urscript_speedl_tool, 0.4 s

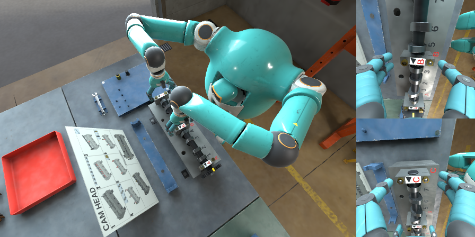R -86 664 434, 0 100 0, 85 0 53, 95, tips 0 -57 146, 12 55 147, -12 55 146. L 7 664 265, 1 100 0, 85 0 53, 95, tips 0 56 145, 12 -56 147, -12 -55 147. Base. Camera 822, -1 91 41, 100 1 0

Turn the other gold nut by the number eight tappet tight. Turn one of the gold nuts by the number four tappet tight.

speedl(in_tool([0.001, -0.007, -0.037, 0.00, 0.00, -0.02]), a=5) # right
rq_move(115) # right
set_thumb([0.000, 0.033, -0.002]) # right
set_index([0.000, -0.035, -0.007]) # right
set_middle([0.000, -0.038, -0.010]) # right
speedl(in_tool([-0.001, 0.004, -0.050, -0.01, 0.00, -0.28]), a=5) # left
rq_move(110) # left
set_thumb([0.000, -0.028, 0.000]) # left
set_index([0.000, 0.032, -0.002]) # left
set_middle([0.000, 0.032, -0.002]) # left
set_base([0.000, 0.000, 0.000])
